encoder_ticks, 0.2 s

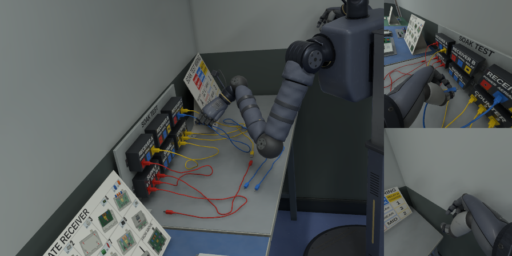R joints 30 28 12 128 40 -95 50, 535 -277 383, 41 52 -75, 89 -40 21, 13, tips 15 27 124, 15 66 126, 6 44 74, -10 40 66, -22 39 59. L joints -3 31 6 126 -21 -108 121, 424 489 187, 60 30 -74, 45 -89 0, 0, tips 17 -37 124, 17 -58 126, 6 -45 63, -11 -43 56, -22 -42 51. Torso joints 758. Base. Camera -1081 1211 953, 82 -37 -43, -47 -87 -15
2385,2372,2179,3508,2505,963,2618,13,15,27,124,15,66,126,6,44,74,-10,40,66,-22,39,59,2017,2398,2115,3487,1807,817,3427,0,17,-37,124,17,-58,126,6,-45,63,-11,-43,56,-22,-42,51,758,0,0,2048

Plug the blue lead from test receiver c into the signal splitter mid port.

2387,2372,2178,3508,2504,961,2618,13,15,27,124,15,67,125,7,44,74,-10,40,66,-21,39,59,1978,2398,2180,3445,1807,837,3463,0,18,-60,114,20,-35,115,6,-45,63,-11,-43,56,-22,-41,51,758,0,0,2048
